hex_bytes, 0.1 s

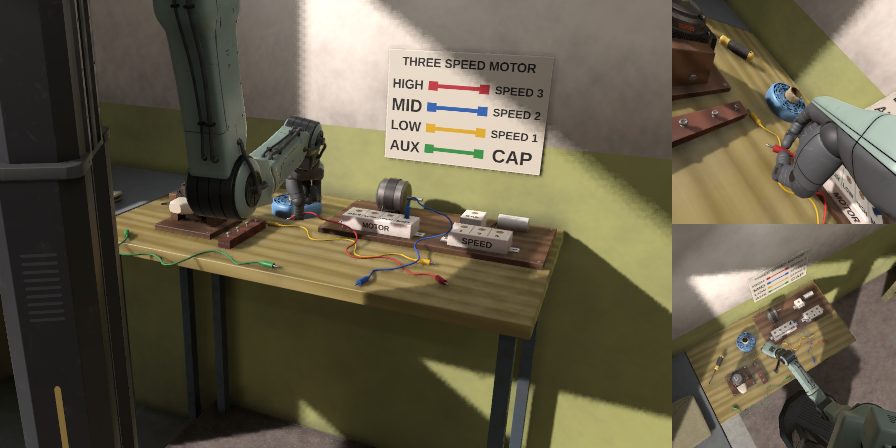R -74 484 1434, 3 100 7, 2 -7 100, 0, tips 23 42 128, 25 66 131, 8 54 77, -13 50 69. Base. Camera 1330, 1 33 94, 100 -2 0

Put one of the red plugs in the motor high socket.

7448137E67F771C7CAFFA80080080080080080080080080080080C804800800800
